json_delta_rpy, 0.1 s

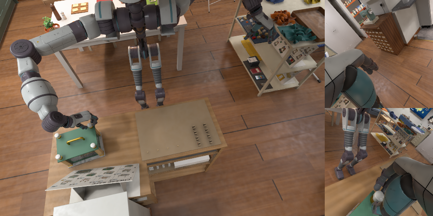R 611 -377 185, 0 0 -100, -54 84 0, 26, tips 21 34 153, 33 82 154, 9 80 155. L 267 739 409, 0 1 -100, -38 -92 -1, 119, tips 22 14 152, 30 -130 154, 6 -130 154. Base. Camera 1173 58 1210, -52 3 -86, 12 99 -4

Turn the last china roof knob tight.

{"right": {"position": {"x": 0.5, "y": -0.3, "z": 0.0}, "rotation": {"roll": 0.0, "pitch": 0.0, "yaw": -0.7}, "grip": 0.17, "thumb": {"thumb_x": 0.1, "thumb_y": 1.7, "thumb_z": 0.0}, "index": {"index_x": 0.0, "index_y": -2.9, "index_z": 0.0}, "middle": {"middle_x": 0.0, "middle_y": -2.1, "middle_z": 0.0}}}
